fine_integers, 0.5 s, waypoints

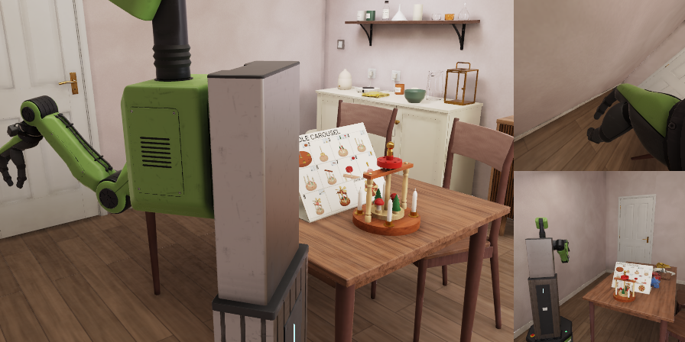R 639 -191 264, 1 3 -100, 99 -16 0, 65, tips 22 29 125, 21 64 126, 4 153 102, -18 144 98. Base. Camera -368 804 672, 30 -91 -30, -95 -31 -2
63859,-19113,26431,-23830,-20211,-398,6489,2153,2876,12477,2145,6409,12581,440,15321,10184,-1783,14441,9781,0,0,0

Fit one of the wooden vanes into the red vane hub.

63811,-19145,26453,-23818,-20219,-427,6485,2139,2837,12479,2147,6478,12592,439,15366,10142,-1755,14490,9805,11751,-835,-1470
